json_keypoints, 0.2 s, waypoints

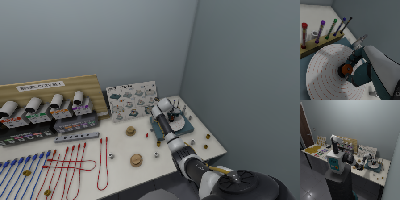R 514 -456 108, 0 -2 -100, 20 -98 2, 21, tips 10 29 124, 25 65 125, 5 65 125, -10 43 56, -22 42 51. Base. Camera 72 -43 738, 70 -35 -62, -45 -89 0
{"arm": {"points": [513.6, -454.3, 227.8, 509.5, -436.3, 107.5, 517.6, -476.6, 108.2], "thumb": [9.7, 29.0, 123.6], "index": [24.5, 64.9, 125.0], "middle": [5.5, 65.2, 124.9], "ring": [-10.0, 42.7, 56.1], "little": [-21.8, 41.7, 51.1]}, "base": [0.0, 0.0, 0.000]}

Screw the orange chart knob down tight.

{"arm": {"points": [513.6, -455.1, 227.9, 512.5, -443.8, 107.7, 513.5, -470.2, 108.2], "thumb": [23.7, 55.0, 114.6], "index": [21.7, 55.3, 121.3], "middle": [5.2, 53.4, 120.3], "ring": [-10.2, 43.0, 56.0], "little": [-21.1, 40.9, 51.9]}, "base": [0.3, -0.2, 0.000]}
